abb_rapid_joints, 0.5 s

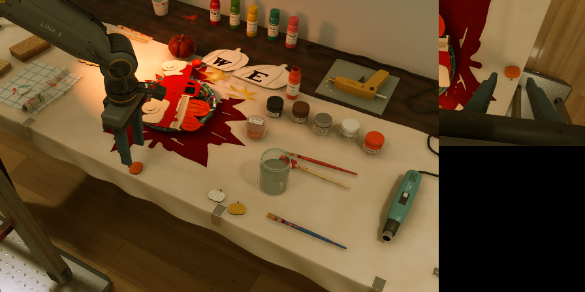R joints -47 16 121 0 44 36, 404 343 66, 0 -1 -100, 19 -98 1, 58. Torso joints 492. Camera 976 -253 930, -33 60 -73, 87 49 0
MoveAbsJ [-47.0,15.7,120.8,-0.5,43.8,36.4], vmax, fine, tool0;
g_MoveTo 58.0;
Set_torso [492.5];

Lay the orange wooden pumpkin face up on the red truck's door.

MoveAbsJ [-46.7,20.3,122.4,-0.4,37.4,35.3], vmax, fine, tool0;
